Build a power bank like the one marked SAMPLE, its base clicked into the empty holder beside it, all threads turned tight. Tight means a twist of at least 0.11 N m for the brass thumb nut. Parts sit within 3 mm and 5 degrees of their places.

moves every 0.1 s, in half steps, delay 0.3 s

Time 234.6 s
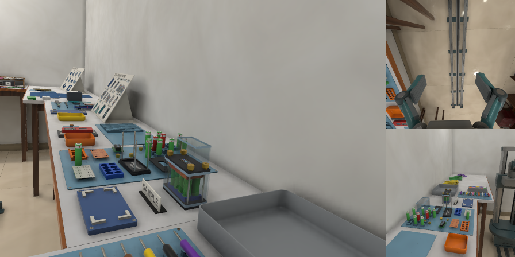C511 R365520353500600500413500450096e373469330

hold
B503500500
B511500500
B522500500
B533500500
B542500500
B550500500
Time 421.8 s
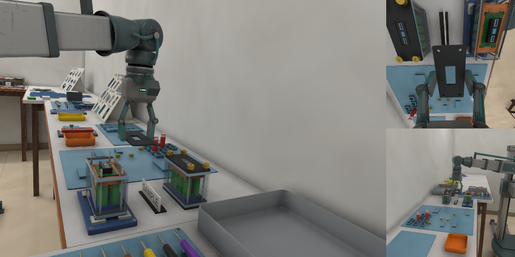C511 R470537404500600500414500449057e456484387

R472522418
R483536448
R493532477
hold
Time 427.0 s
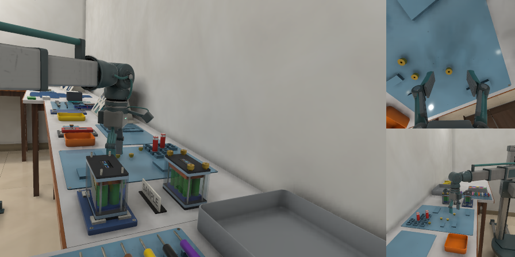C511 R450561438500600500501500400066e439504416

R500504500500500500460
R499510503
R498512505
R497514508
R498516505
R499520503
R500520500
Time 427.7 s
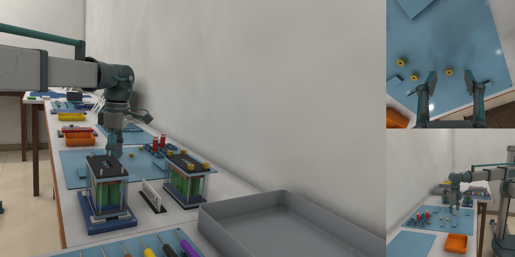C511 R450563439500600500501500400051e439505416

R500518500
hold
hold
hold
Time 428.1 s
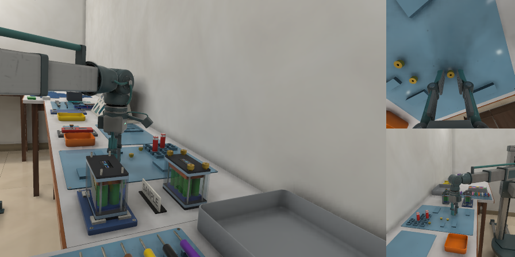C511 R449566439500600500501500400026e439508417

hold
R500500500500500500474
hold
hold
hold
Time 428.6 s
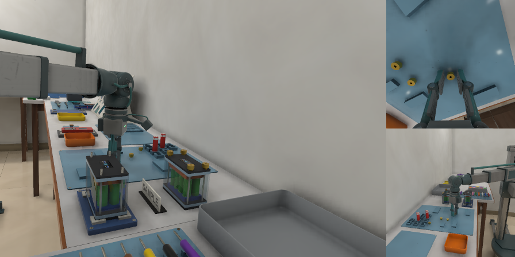C511 R449567439500600500501500400026e439509417

hold
hold
R500486496500498500500
R501462488
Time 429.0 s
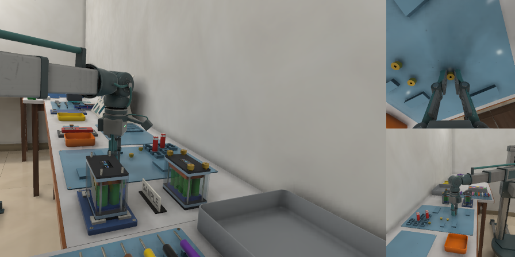C511 R449567439500600500501500400015e439509417

R502440468500492500500
R502430441500484500500
R504430418500476500500
R504436404500468500500
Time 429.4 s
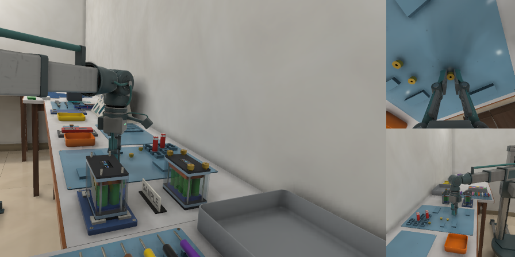C511 R449565439500600500502500400014e439507416

R503442398500464500500
R503448398500462500500
R502450396498460501500
R504452395498460501500
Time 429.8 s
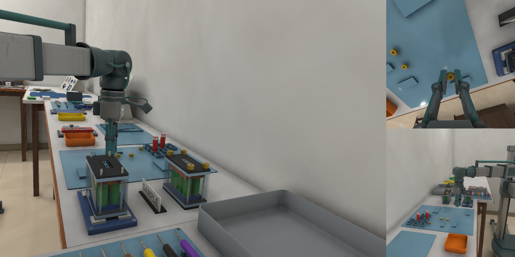C511 R450553426500600500514500401014e438497404

R504454395498462501500
R506458394500464500500
R503472407500470500500
R502492428499478498500
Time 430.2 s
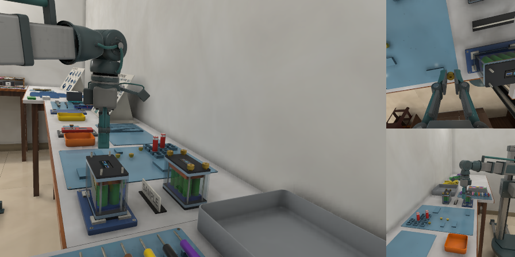C511 R450543408500600500538500407014e438489386

R502508454
hold
hold
hold
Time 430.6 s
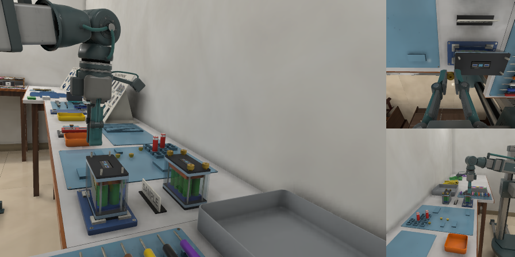C511 R451538391500600501555501416014e437485370

hold
R501504497
R501508493
R501512493
R500516496
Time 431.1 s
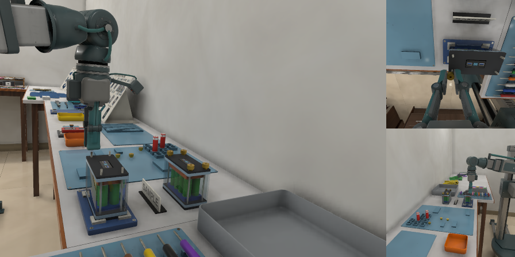C511 R451539388500600500556500417014e437486368

R500518500
R500516500
R500510500
hold
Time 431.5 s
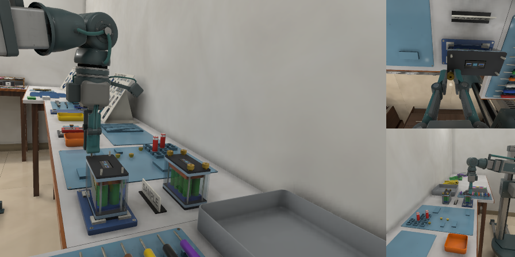C511 R451541387500600500556500417014e437488367

hold
R500504500500544500505
R500504500500588500500
R500502500501620502500
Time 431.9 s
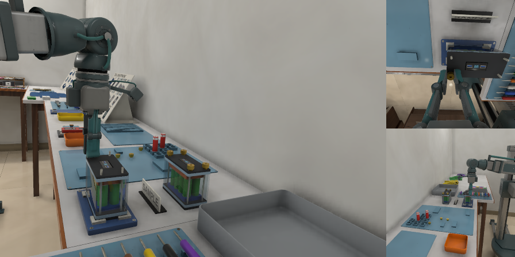C511 R452543387500600500556500417014e437489367

R500502500501630502500
R500502500500634500500
R500502500500634500500
R500502500500634500500
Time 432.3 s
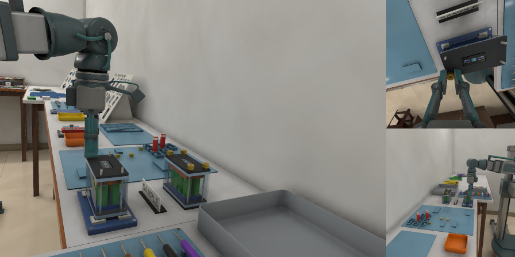C511 R452543387500600500519500402014e437489367

R500502500500632500500
R500502500500632500500
R500502500500632500500
R500502500500634500500
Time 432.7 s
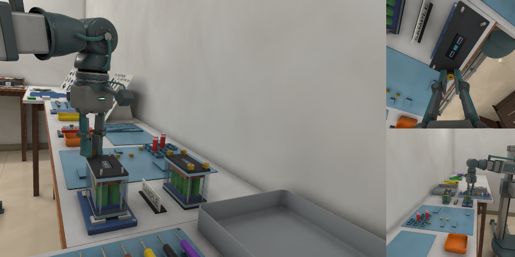C511 R452543387500600500442500418014e437489367

R500502500501634502500
R500502500501632502500
R500502500500632500500
R500502500500632500500
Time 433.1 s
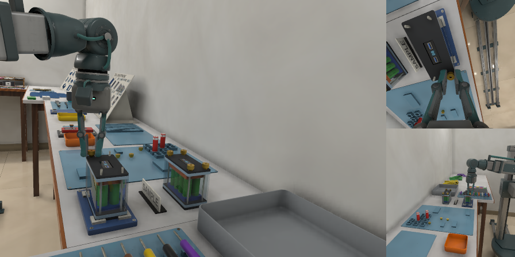C511 R452543387501600500400501495014e437489367

R500502500500632500500
R500502500500632500500
R500502500500632500500
R500502500500632500500
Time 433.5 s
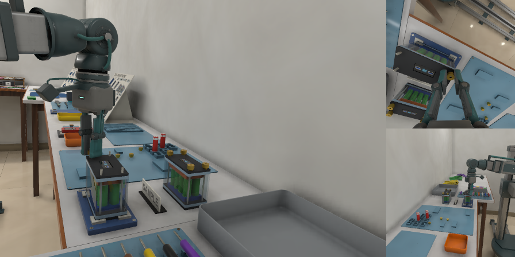C511 R452543387500600500421500561014e437489367

R500502500500632500500
R500502500500632500500
R500502500500632500500
R500502500500632500500
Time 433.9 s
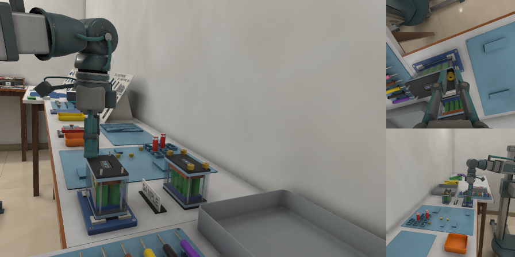C511 R452543387500600500489500599014e437489367

R500502500500632500500
R500502500502632499500
R500502500502632499500
R500502500500632500500
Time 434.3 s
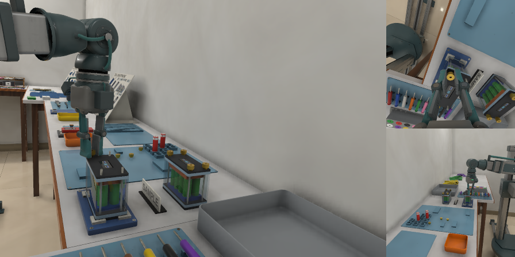C511 R452543387500600500564500577014e437489368

R500500500500626500500
R500500500500588500500
R500500500500546500500
hold
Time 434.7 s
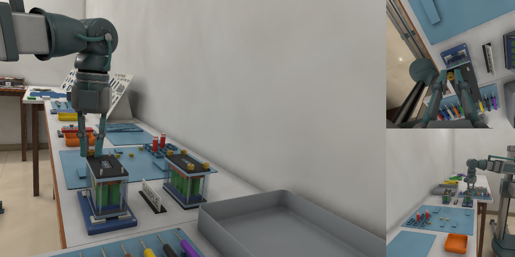C511 R452543387500600500600500507014e437489367

hold
hold
R500500500500500500510
R500500500500500500507
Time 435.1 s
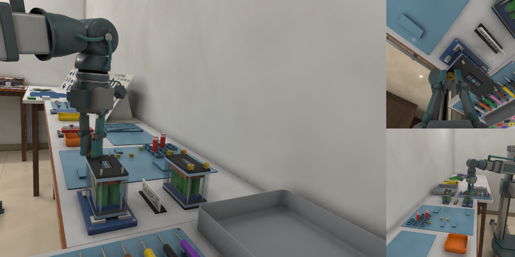C511 R452543387500600500595500468014e437489367

hold
hold
R500500500500492500500
R500500500500454500500
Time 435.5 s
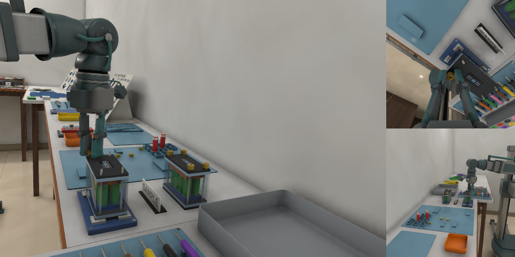C511 R452543387500600500595500468020e437489367

R500500500500412500500
R500500500500382500500
R500500500500370500500
R500500500500366500500
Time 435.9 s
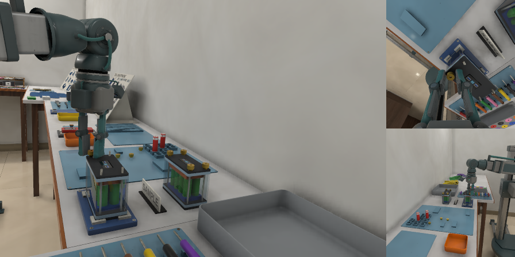C511 R452543387500600500599500483022e437489367

R500500500500366500500
R500500500500366500500
R500500500500368500500
R500500500500368500500
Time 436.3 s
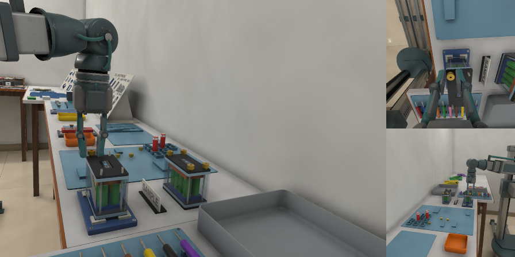C511 R452543387500600500576500565022e437489367

R500500500500366500500
R500500500500366500500
R500500500500366500500
R500502500500368500500
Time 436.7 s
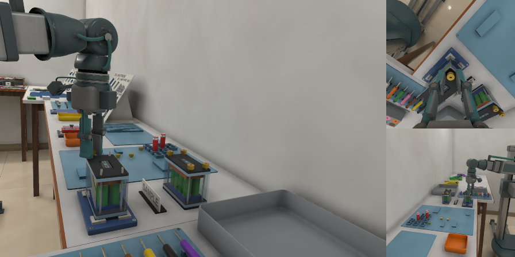C511 R452543387500600500515500599022e437489367

R500502500500366500500
R500500500500366500500
R500500500500366500500
R500500500500368500500
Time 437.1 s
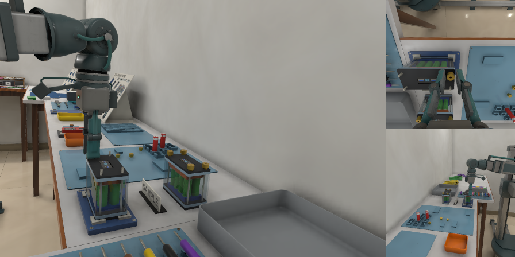C511 R452543387500600500439500579022e437489367

R500500500500368500500
R500500500499366498500
R500500500499366498500
R500500500500366500500
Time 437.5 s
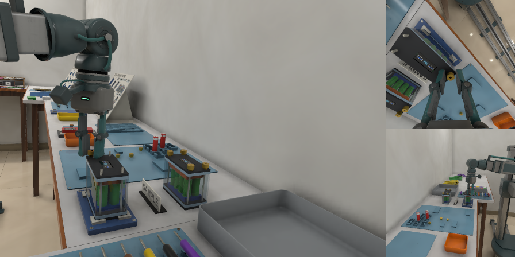C511 R452543387500600500400500510022e437489367

R500500500500368500500
R500500500500368500500
R500500500500366500500
R500500500500366500500
